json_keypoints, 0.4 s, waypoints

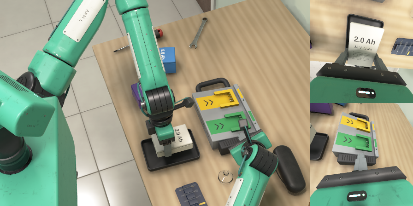R 625 206 62, 1 79 -61, 91 24 33, 0. L 386 230 67, 1 0 -100, 13 -99 0, 75. Camera 339 -585 1291, 3 62 -78, 99 -14 -8
{"right": {"points": [623.0, 110.8, 135.2, 615.5, 203.5, 58.7, 633.8, 208.2, 65.3]}, "left": {"points": [384.4, 230.0, 186.5, 391.6, 183.0, 66.6, 379.6, 277.1, 66.5]}}

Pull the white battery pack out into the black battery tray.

{"right": {"points": [625.2, 114.2, 112.0, 618.4, 203.3, 31.3, 636.8, 208.2, 37.6]}, "left": {"points": [376.0, 233.7, 158.9, 383.7, 192.1, 39.4, 374.8, 273.6, 38.5]}}
